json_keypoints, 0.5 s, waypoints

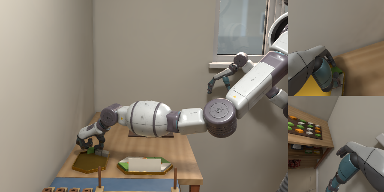R 528 -315 1003, 0 -1 -100, 100 0 0, 119, tips 21 -14 152, 30 130 154, 6 130 155. L 782 627 846, 20 -32 -93, -84 -54 0, 12, tips 24 -35 133, 26 -79 136, 9 -56 79. Base. Camera -196 1636 1384, 55 -81 -20, -83 -56 1
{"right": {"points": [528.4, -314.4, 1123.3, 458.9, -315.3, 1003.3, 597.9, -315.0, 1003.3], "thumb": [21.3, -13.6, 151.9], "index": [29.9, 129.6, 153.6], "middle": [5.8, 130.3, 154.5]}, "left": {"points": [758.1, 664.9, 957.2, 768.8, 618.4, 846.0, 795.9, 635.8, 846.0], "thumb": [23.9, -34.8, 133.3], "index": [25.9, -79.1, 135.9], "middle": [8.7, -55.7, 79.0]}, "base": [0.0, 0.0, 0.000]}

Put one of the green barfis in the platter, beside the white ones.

{"right": {"points": [528.4, -314.6, 1124.2, 458.9, -314.6, 1004.2, 597.9, -314.6, 1004.2], "thumb": [21.2, -13.5, 151.9]}, "left": {"points": [758.4, 660.4, 953.2, 774.6, 617.2, 841.9, 791.4, 628.0, 842.0], "thumb": [23.9, -38.3, 131.8], "index": [26.4, -74.6, 133.9], "middle": [8.8, -54.9, 79.6]}, "base": [-0.2, 0.2, 0.000]}
